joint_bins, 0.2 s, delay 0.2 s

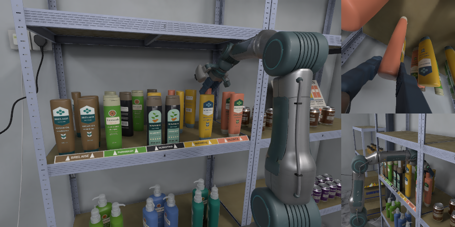R joints 12 1 90 25 53 -38, 606 -38 1226, 65 21 -73, -31 95 0, 39. Torso joints 43. Base. Camera -295 415 1333, 93 -29 -22, -29 -96 1

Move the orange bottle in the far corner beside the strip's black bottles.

119 119 138 135 135 113 0 128 128 128 128
